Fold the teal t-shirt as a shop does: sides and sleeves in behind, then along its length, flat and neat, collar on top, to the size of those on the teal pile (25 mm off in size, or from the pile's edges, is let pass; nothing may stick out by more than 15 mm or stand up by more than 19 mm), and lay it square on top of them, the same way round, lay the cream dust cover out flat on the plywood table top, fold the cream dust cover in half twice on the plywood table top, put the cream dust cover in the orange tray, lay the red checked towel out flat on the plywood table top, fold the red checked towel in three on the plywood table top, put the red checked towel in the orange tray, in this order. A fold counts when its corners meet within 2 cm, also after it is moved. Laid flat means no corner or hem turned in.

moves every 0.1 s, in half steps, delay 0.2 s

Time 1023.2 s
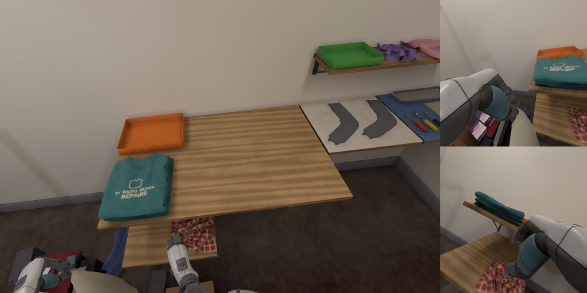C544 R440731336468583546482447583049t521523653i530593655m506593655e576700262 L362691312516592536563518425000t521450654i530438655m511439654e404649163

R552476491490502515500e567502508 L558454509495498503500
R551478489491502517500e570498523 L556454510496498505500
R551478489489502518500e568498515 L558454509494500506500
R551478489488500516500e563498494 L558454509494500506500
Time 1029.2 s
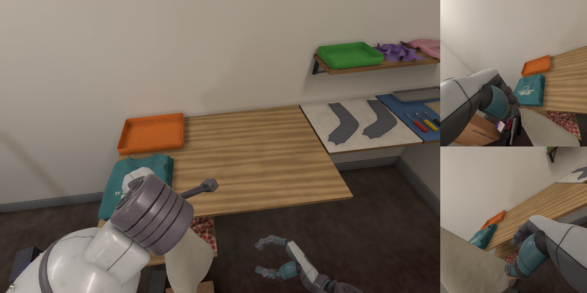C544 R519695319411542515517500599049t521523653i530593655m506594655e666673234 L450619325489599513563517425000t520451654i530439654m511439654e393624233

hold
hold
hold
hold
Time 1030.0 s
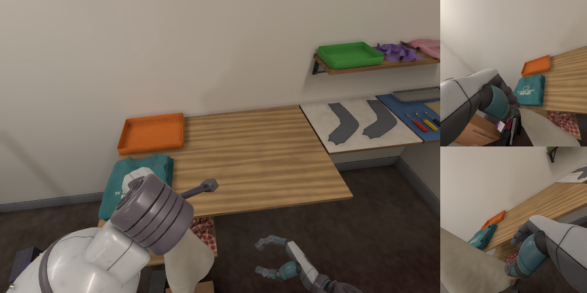C544 R519695319411542515517500599049t521523653i530593655m506594655e666673234 L450619325489599513563517425000t520451654i530439654m511439654e393624233

hold
hold
hold
hold
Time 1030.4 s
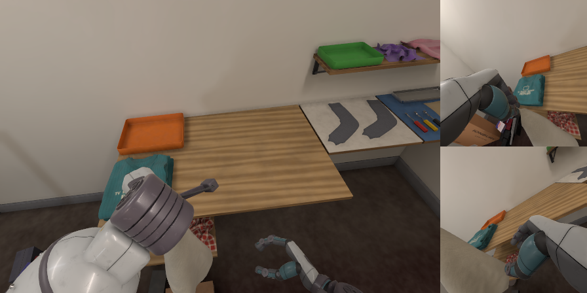C544 R519695319411542515517500599049t521523653i530593655m506594655e666673234 L450619325489599513563517425000t520451654i530439654m511439654e393624233

hold
hold
hold
hold
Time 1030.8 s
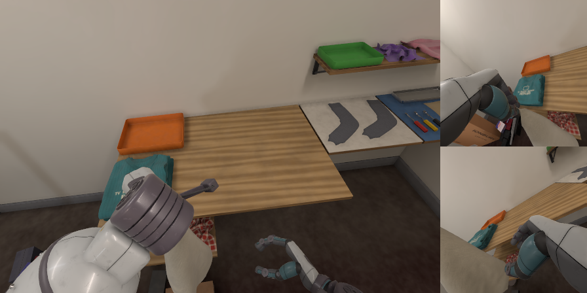C544 R519695319411542515517500599049t521523653i530593655m506594655e666673234 L450619325489599513563517425000t520451654i530439654m511439654e393624233

hold
hold
hold
hold
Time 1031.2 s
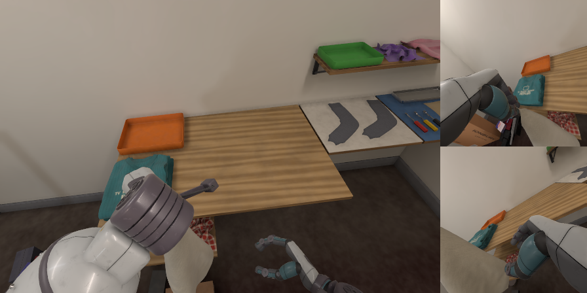C544 R519695319411542515517500599049t521523653i530593655m506594655e666673234 L450619325489599513563517425000t520451654i530439654m511439654e393624233

hold
hold
hold
hold
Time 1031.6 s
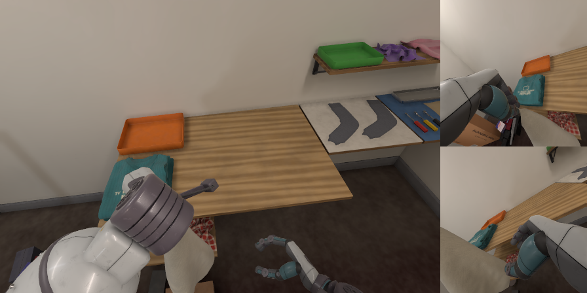C544 R519695319411542515517500599049t521523653i530593655m506594655e666673234 L450619325489599513563517425000t520451654i530439654m511439654e393624233

hold
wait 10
R498500501t500502500i500498500m500498500 L500498500501504502500e493488492
R496498505498498501500t501505500m500499500 L500496500501508502500e484476484
R491496509498496501500t501511498i500494499m500497499 L501492497500514500500e475462473
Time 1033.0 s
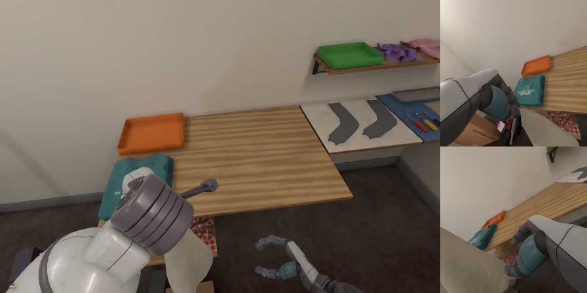C544 R519695319411542515517500599049t521523653i530593655m506593655e666673234 L450619325489599513563517424000t520451654i530439654m511439654e393623233

R491496512500494500500t500501500i500499500m500499500 L502490499499520498500e471454464
R488494516500494500500m500498500 L502488499500524500500e468450456
R487494519500492500500 L502488499502528499500e475464452
R486492519499492503500 L501488497501530497500
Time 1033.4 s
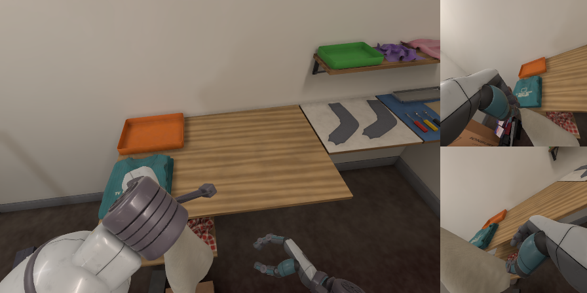C544 R517694321410542512514501599040t522529653i530589654m506591654e667673241 L450617325490598514554518418000t520451654i530439654m511439654e388614227

R486492519499492503500 L499486498501530497500
R485492518500492500500 L500486500499530498500
R485492518500492500500 L502486499500530500500
R485494518501492502500 L502488499502530499500
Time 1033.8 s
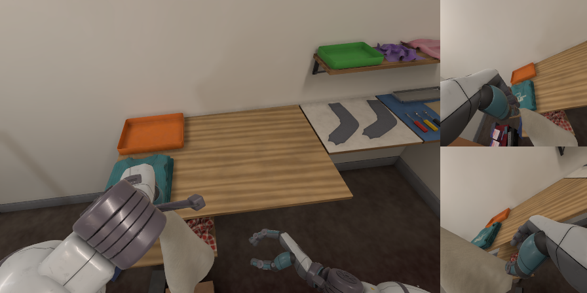C544 R514692324409541507508501600043t521526653i530590655m506590654e667673251 L451615324493598516537518409000t520451654i530439654m511439654e385611218

R485494518499492503500 L502488499502530499500
R486492519499492503500 L501488497501528497500
R486492519498492501500 L502486499499528498500
R485494518500492500500 L500488500500530500500
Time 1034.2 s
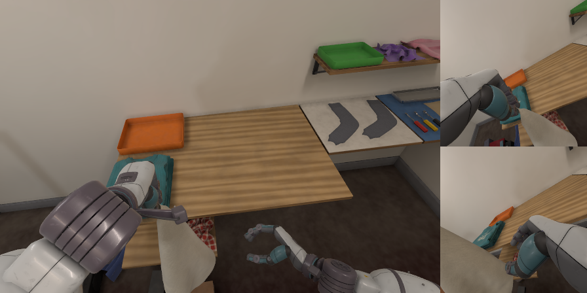C544 R511691328408540502503501600043t521526653i530590655m506590654e667672261 L451612324497598517517518403000t519451654i530440654m511439654e383610212

R486492519500492500500 L500488500500530500500
R486494519501492502500 L502488499502530499500
R486492519501492502500 L502486499502528499500
R485494518499490503500e501484555 L500488500500528500500
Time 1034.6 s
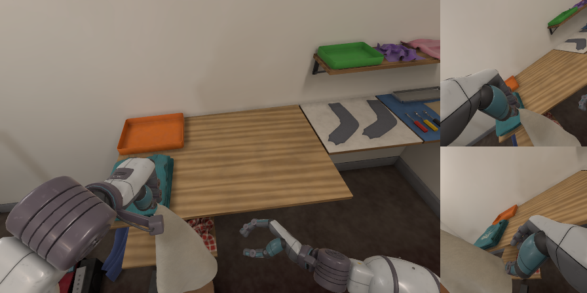C544 R508689332408539497497502600043t521526653i530590655m506590654e667670270 L452610324500599517497517402000t519452654i530441654m511439654e383609208

R485492518498490501500 L500488500499528498500
R487494521500492500500 L501488502499530498500e498492492
R486492519501492502500 L500486500500530500500
R485492518499492503500 L502486499500528500500
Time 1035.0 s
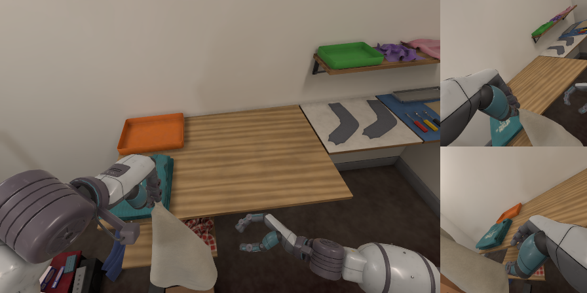C544 R504688335408538491491502600043t521526653i530590655m506590654e666667281 L452607324504598517477518404000t519452654i530441654m511439654e382609207

R486494517498492501500 L502490499499528498500
R486492519500492500500 L503488501499530498500
R486492519500492500500 L501488502500530500500
R485494518498492501500 L500488500500528500500
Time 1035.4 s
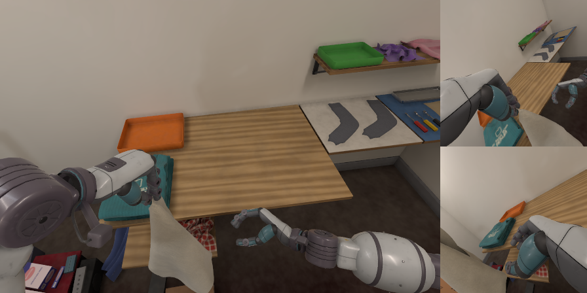C544 R501686339408536486485502599043t521526653i530590655m506590654e665664289 L452605324507598516458517411000t518452654i530442654m511438654e382608207

R486494519499492503500 L500488500500528500500
R486492519501492502500 L502486499500528500500
R486492519501492502500 L503488501499530498500
R486494519500492500500 L501488502499530498500
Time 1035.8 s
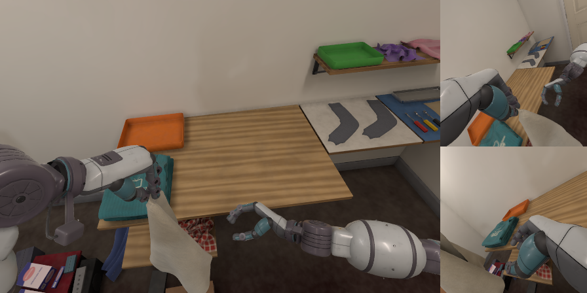C544 R498684342408535480480502598043t521526653i530590655m506590654e663661297 L453602324510598514441518421000t518452654i530442653m511438654e383609211

R486494519498492501500 L501488502500528500500
R486492519498492501500 L502486499500528500500
R486492519501492502500 L502488499500528500500
R486492519501492502500 L503488501500530500500
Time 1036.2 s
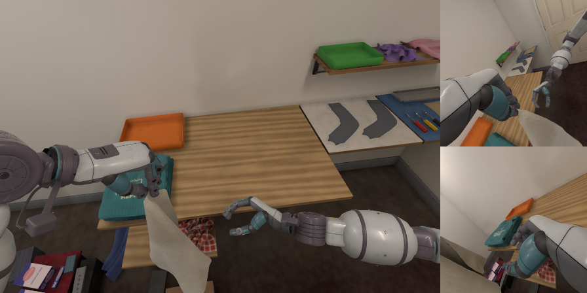C544 R495683346409534475474502597043t521526653i530590655m506590654e661657306 L453600324513598512426518435000t518452654i530443653m511438654e384609216

R486494519500492500500 L501488502498530501500
R486492519498492501500 L503486501498528501500
R486494519499492503500 L503488501498528501500
R486494519499492503500 L502488499500530500500
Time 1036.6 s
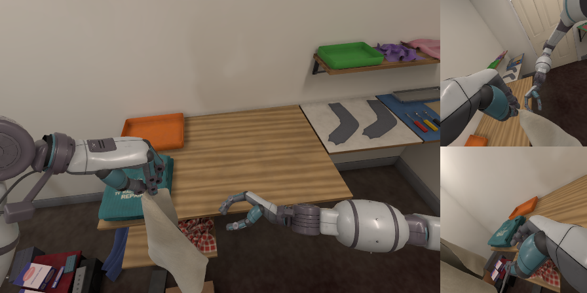C544 R492681350411533470469501595043t521526653i530590655m506590654e659652314 L454597323516598509414518452000t517452654i530443653m511438654e386610224

R486492519500492500500 L502488499500530500500e509492536
R484492520500492500500 L503488501500528500500e509488536
R485492518501492502500 L501488502498528501500
R486494517501492502500 L501488502498526501500
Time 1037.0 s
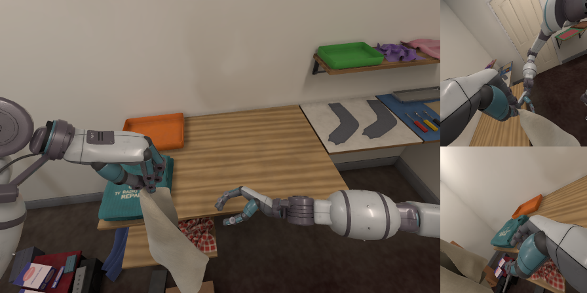C544 R489679353412532465463501593043t521526653i530590655m506590654e656647322 L454595323517598506406518470000t517452654i530444653m511438654e388609231

R490494515500494500500 L503488501500524500500
R493496513500496500500 L502492499500518500500
R495498507 L502496499500512500500
R497498504500498500500
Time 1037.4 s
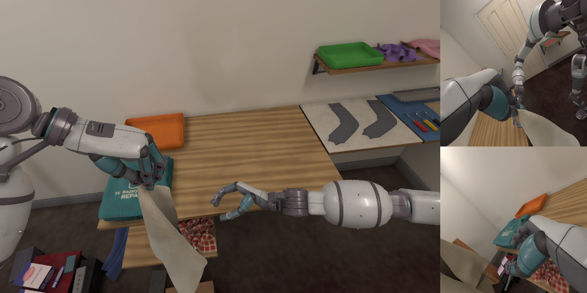C544 R486678356414531461459501591043t521526653i530590655m506590654e653643327 L455592323518598503402518487000t517452654i530444653m511438654e390608237

R498498501
hold
hold
hold
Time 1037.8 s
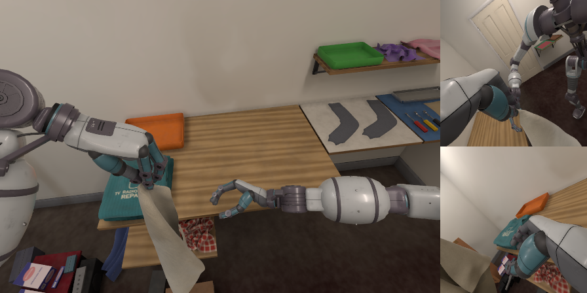C544 R485678357414531460458500591043t521526653i530590655m506590654e653641329 L455592323518598502402518491000t517452654i530444653m511438654e390608238

hold
hold
hold
hold
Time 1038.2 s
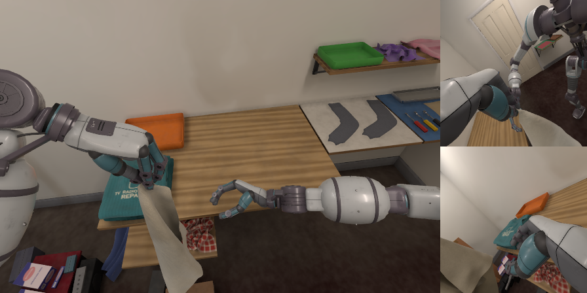C544 R485678357414531460458500591043t521526653i530590655m506590654e653641329 L455592323518598502402518491000t517452654i530444653m511438654e390608238

hold
hold
hold
hold
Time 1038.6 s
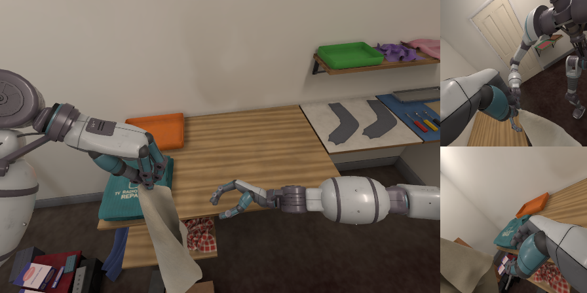C544 R485678357414531460458500591043t521526653i530590655m506590654e653642329 L455592323518598502402518491000t517452654i530444653m511438654e390608238

hold
hold
hold
hold
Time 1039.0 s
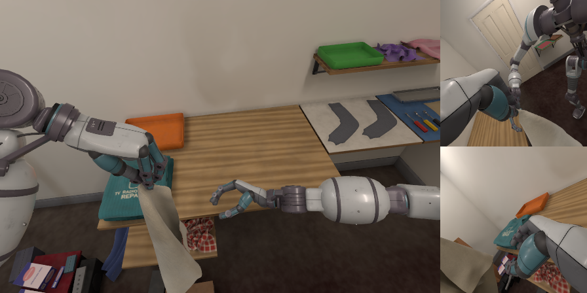C544 R485678357414531460458500591043t521526653i530590655m506590654e653642329 L455592323518598502402518491000t517452654i530444653m511438654e390608238

hold
hold
hold
hold
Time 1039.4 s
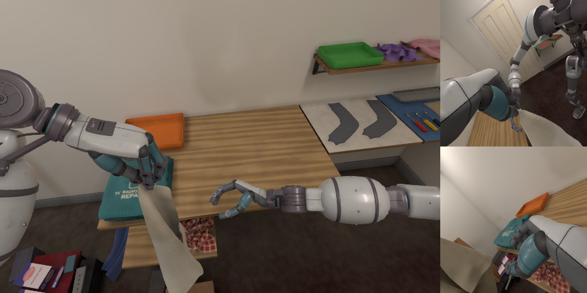C544 R485678357414531460458500591043t521526653i530590655m506590654e653642329 L455592323518598502402518491000t517452654i530444653m511438654e390608238

hold
hold
hold
hold
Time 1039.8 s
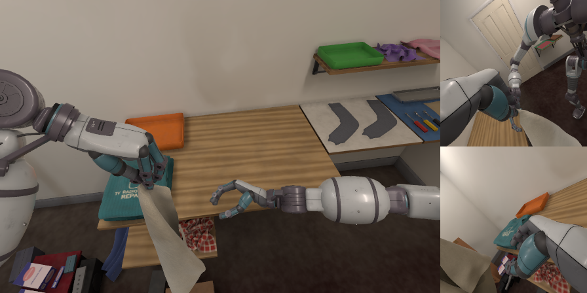C544 R485678357414531460458500591043t521526653i530590655m506590654e653642329 L455592323518598502402518491000t517452654i530444653m511438654e390608238

hold
hold
hold
hold
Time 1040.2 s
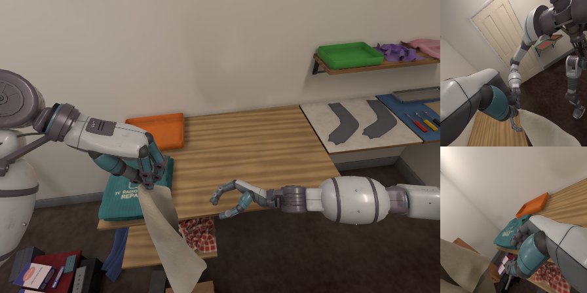C544 R485678357414531460458500591043t521526653i530590655m506590654e653642329 L455592323518598502402518491000t517452654i530444653m511438654e390608238

hold
hold
hold
R500500500502500503500t500499500m500501500 L500494500
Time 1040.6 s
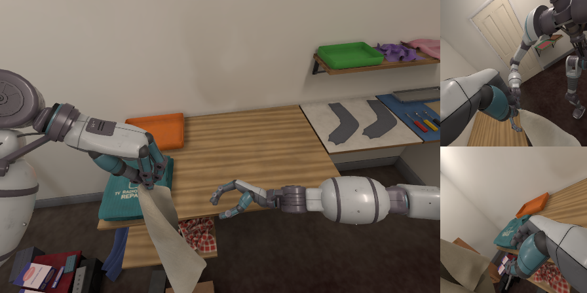C544 R485678357414531460458500591043t521526653i530590655m506590654e653642329 L455592323518598502402518491000t517452654i530444653m511438654e390608238

R499498498504500507500t500495500i500504500m500504500 L500490500
R498498497509502511500t500493500i500506500m500506500 L500484500
R498496497513504515500i500505500 L500480500
R499496494515504519500t500497500 L499474498
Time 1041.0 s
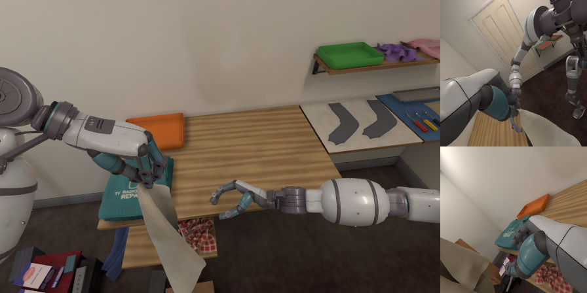C544 R485677357413529461458496591050t521523653i530594655m506594654e653646325 L455590323518598502402518491000t517452654i530444653m511438654e390607239

R500494496517504522500 L499472498499502503500
R499494494518504524500 L500470500
R500498491520504523500 L501472502
R498498492520504523500 L500472500
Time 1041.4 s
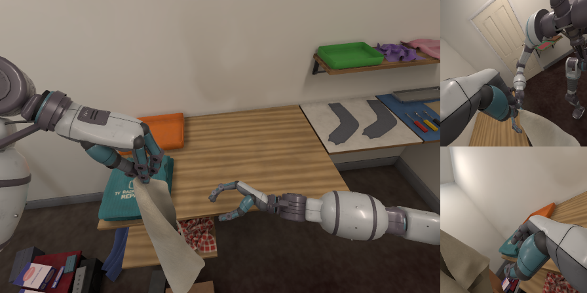C544 R485676356408521466462479590056t521520653i530596655m506596654e651661312 L455585323517599501402517491000t517452654i530444653m511438654e391603241

R498496492518504524500 L499472498
R497496490518504524500e464566431 L499474498
R497496490517504522500e460562433 L499474498
R497498490517504522500e457556439 L500474500
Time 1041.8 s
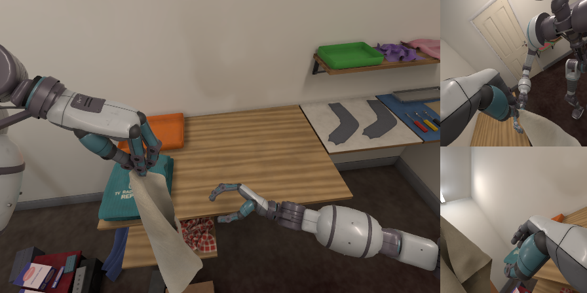C544 R485675355405510471469462587056t521520653i530596655m506596654e645674299 L455579323517599501402517491000t517452654i530444653m511438654e391600243

R497498490518504524500 L500472500e500478504
R496498489518504524500 L501474502
R496496489517504522500 L500474500
R495500487517504522500 L500476500
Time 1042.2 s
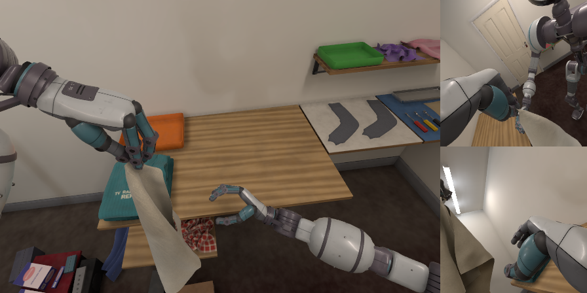C544 R484674353403499475479446582056t521520653i530596655m506596654e637684287 L455574323517599501402517491000t517452654i530444653m511438654e391596244

R496498489520502523500 L500476500
R493496488520502523500 L500474500
R496498489517504522500 L500476500
R496498489517504522500 L500476500
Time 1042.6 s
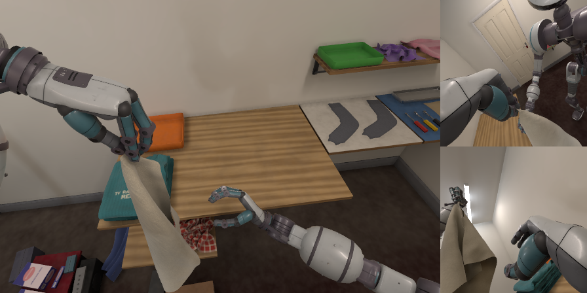C544 R484673350404487476490433574056t521520653i530596655m506596654e627690280 L455569323517599501402517491000t517452654i530444653m511438654e392593246

R495498487519502521500 L499476498
R493496488519502521500 L500476500
R493500488517502522500 L500476500
R491500489517504522500 L500478500
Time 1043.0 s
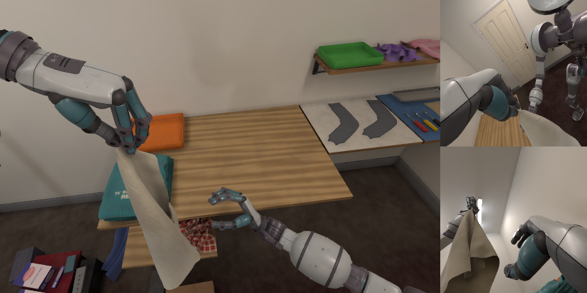C544 R483672348406476476503424565056t521520653i530596655m506596654e617694277 L454564323517599501402517491000t517452654i530444653m511438654e392590248

R490498487520504523500 L500478500
R487498485520502523500 L500478500
R484498484519502521500e438510500 L500478500
R480500481517502522500e437508503 L500478500e500480504
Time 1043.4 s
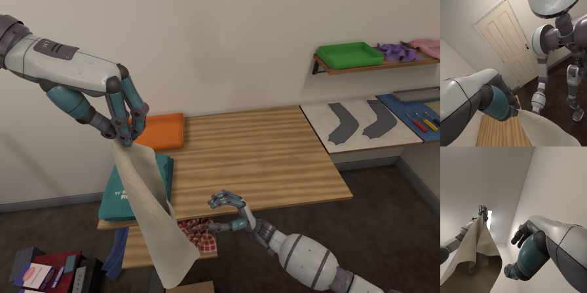C544 R481671345410464475518418554056t521520653i530596655m506596654e606696276 L455559323517599501402517491000t517452654i530444653m511438654e393588249

R479500479517502522500e445502517 L500480500
R477498479519502521500e454494533 L500478500
R474498478519502521500e457490542 L500480500
R474500478519502521500e456488543 L500482500
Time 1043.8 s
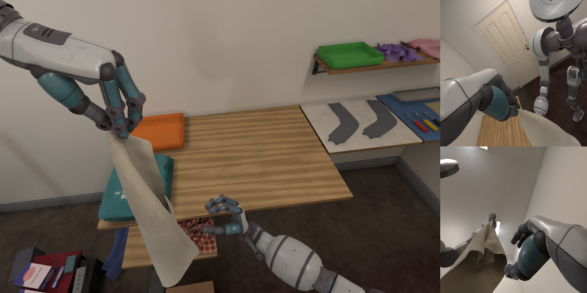C544 R477671340416454472532415542056t521520653i530596655m506596654e595697279 L454555323517599501402517491000t517452654i530444653m511438654e393584250

R474500478519502521500e449490531 L498482501
R475496480518502520500e445492520 L500482500
R475498480514502517500e448494513 L500484500
R482498485511502512500e460494511 L500488500
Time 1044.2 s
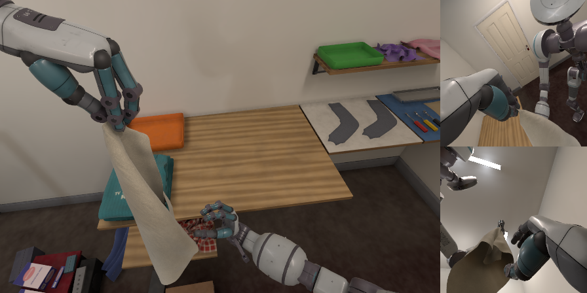C544 R472670336422446468546416530056t521520653i530596655m506596654e585695285 L454551323517599501402517491000t517452654i530444653m511438654e394582251

R488498491509502509500 L500492500
R495500496505500504500 L502496499
hold
hold
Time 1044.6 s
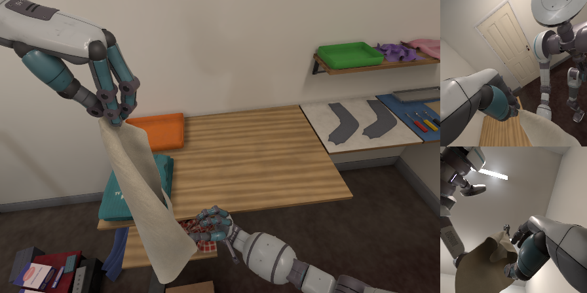C544 R470670333426443465552418525056t521520653i530596655m506596654e578694286 L454549323517599501402517491000t517452654i530444653m511438654e394580252

hold
L500500500
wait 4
R496498497499500503500t500505500i500497500m500497500
R491496496498498505500i500498500m500499500
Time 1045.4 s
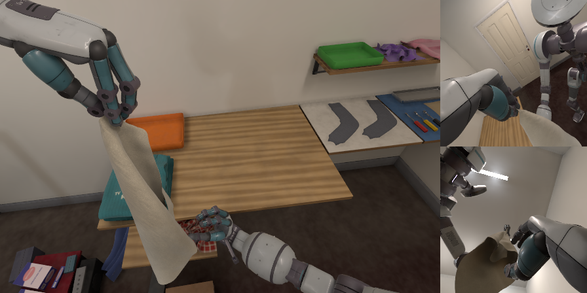C544 R470670333426443465552418525056t521520653i530596655m506596654e578694286 L454549323517599501402517491000t517452654i530444653m511438654e394580252

R485494494496496509500t501516498i500490499m500495499
R482492492492494511500t500502500i500498500m500498500
R478490489490494515500t501506499i500496499m500497499
R477486488491492517500t500494501i500502501m500499501
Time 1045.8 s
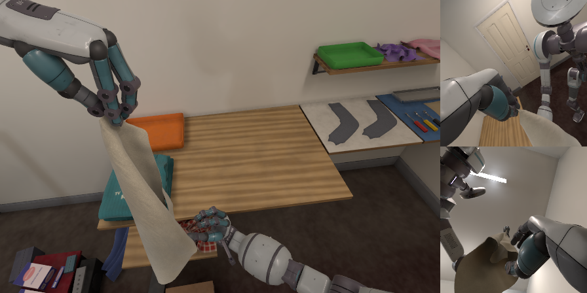C544 R467668332430438465556422528040t522530652i530589654m506592654e573694285 L454549323517599501402517491000t517452654i530444653m511438654e394580252

R477484488491492517500
R478482489491492517500
R480482488489492518500
R483480491489494518500e463492496
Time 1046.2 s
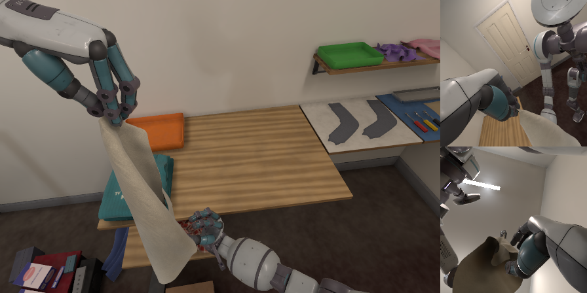C544 R463665330440428466563431536045t522525653i530591655m506591655e563693283 L454549323517599501402517491000t517452654i530444653m511438654e394580252

R486480492492494514500e475492505
R490476494493496513500e484494509
R490474494496496509500e491496508
R492474493497496506500e498496508
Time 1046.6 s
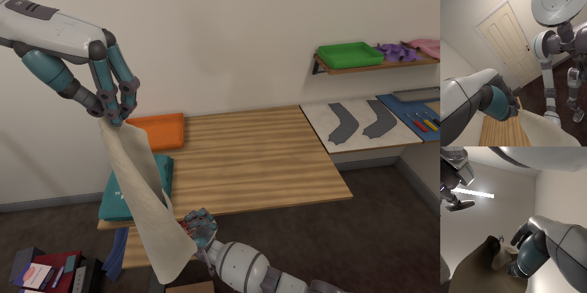C544 R461660328450420468568440543046t522525653i530591655m506591655e558691283 L454549323517599501402517491000t517452654i530444653m511438654e394580252

R492472493496496505500e503496514
R493470495496498505500
R494472494497498504500
R498472497498498505500
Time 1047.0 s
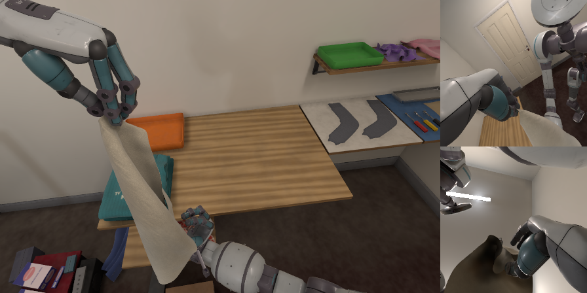C544 R459655327454417470569445546046t522525653i530591655m506591655e557691285 L454549323517599501402517491000t517452654i530444653m511438654e394581252

R499478498
R499486498
hold
R500498500
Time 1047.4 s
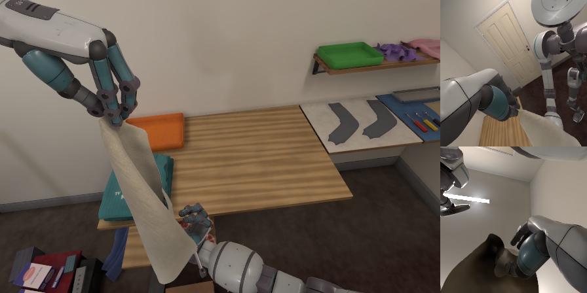C544 R459650326456415470570447547046t522525653i530591655m506591655e557691284 L454549323517599501402517491000t517452654i530444653m511438654e394581252

hold
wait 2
R500496500
R499490498
R499482498
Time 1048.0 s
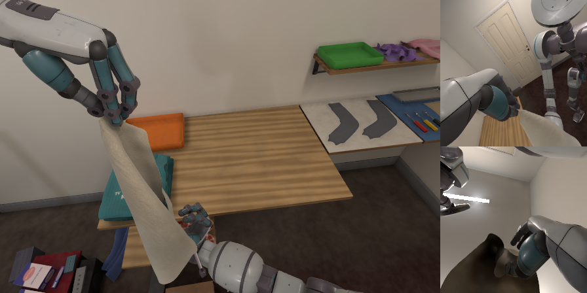C544 R459650326456415470570447547046t522525653i530591655m506591655e557691284 L454549323517599501402517491000t517452654i530444653m511438654e394581252

R499478498498500501500
R497472499
R497468499
R499466498
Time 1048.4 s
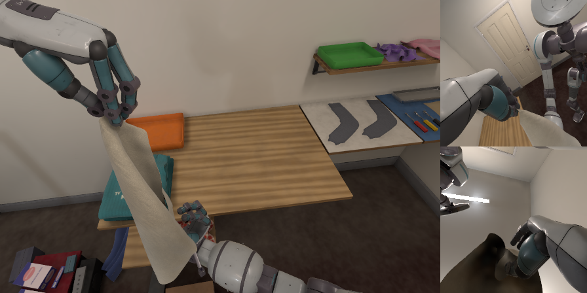C544 R458645326456415471570447548046t522525653i530591655m506591655e557691284 L454549323517599501402517491000t517452654i530444653m511438654e394581252

R499466498
R499470498
R497474499
R499482498
